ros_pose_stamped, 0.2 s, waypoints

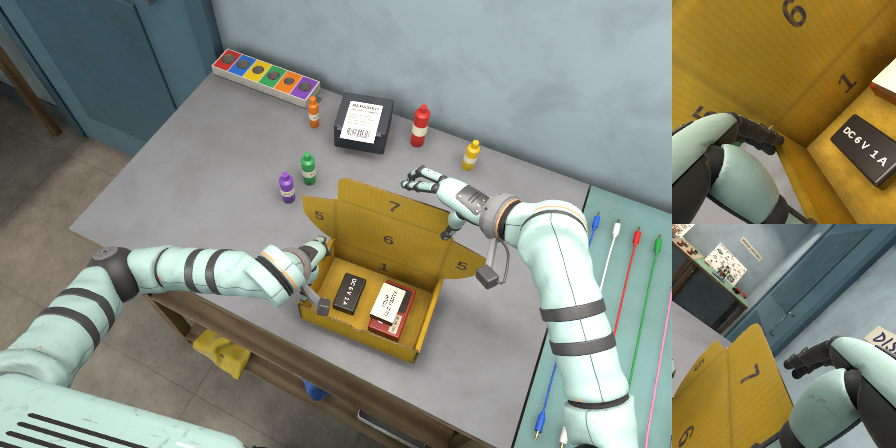R 591 -77 272, 14 45 -88, 34 82 47, 81, tips 13 -11 103, 18 89 104, 4 89 105. L 492 74 86, 1 0 -100, -100 -7 -1, 81, tips 12 11 103, 18 -89 104, 3 -90 105. Base. Camera 169 -136 903, 46 24 -86, 44 -90 -1
right_pose: {position: {x: 0.5909, y: -0.0766, z: 0.2722}, orientation: {x: 0.185, y: 0.953, z: 0.240, w: 0.025}}
right_gripper: {position: 0.0806}
right_thumb: {thumb_x: 0.0131, thumb_y: -0.0106, thumb_z: 0.1029}
right_index: {index_x: 0.0179, index_y: 0.0893, index_z: 0.1042}
right_middle: {middle_x: 0.0037, middle_y: 0.0892, middle_z: 0.1048}
left_pose: {position: {x: 0.4919, y: 0.0744, z: 0.0863}, orientation: {x: -0.731, y: 0.683, z: -0.005, w: 0.001}}
left_gripper: {position: 0.0806}
left_thumb: {thumb_x: 0.0122, thumb_y: 0.0108, thumb_z: 0.1030}
left_index: {index_x: 0.0179, index_y: -0.0893, index_z: 0.1042}
left_middle: {middle_x: 0.0031, middle_y: -0.0898, middle_z: 0.1052}
base: {forward: 0.0000, left: 0.0000, turn_left: 0.000}

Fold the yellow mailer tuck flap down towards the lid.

right_pose: {position: {x: 0.5828, y: -0.0738, z: 0.2582}, orientation: {x: 0.060, y: 0.964, z: 0.248, w: 0.070}}
right_thumb: {thumb_x: 0.0128, thumb_y: -0.0102, thumb_z: 0.1032}
right_index: {index_x: 0.0178, index_y: 0.0884, index_z: 0.1042}
right_middle: {middle_x: 0.0038, middle_y: 0.0891, middle_z: 0.1051}
left_pose: {position: {x: 0.4919, y: 0.0744, z: 0.0783}, orientation: {x: -0.730, y: 0.684, z: -0.006, w: 0.002}}
left_thumb: {thumb_x: 0.0123, thumb_y: 0.0110, thumb_z: 0.1030}
left_index: {index_x: 0.0178, index_y: -0.0888, index_z: 0.1040}
left_middle: {middle_x: 0.0032, middle_y: -0.0892, middle_z: 0.1048}
base: {forward: 0.0000, left: 0.0001, turn_left: 0.000}
